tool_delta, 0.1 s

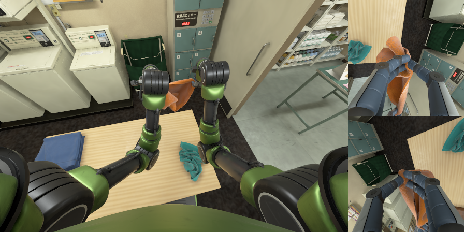R 111 438 487, -9 91 41, -1 41 -91, 0, tips 0 -12 145, 12 3 146, -12 4 146. L -97 438 441, -9 91 41, -28 -42 86, 0, tips 0 10 145, 12 0 146, -12 -5 147. Base. Head 0 57. Camera 1812, 0 84 54, 100 0 0

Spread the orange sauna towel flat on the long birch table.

R500495489500500500500t500521489i500484492m500483492 L500505489500500500500t500478488i500517490m500518490 B500500500
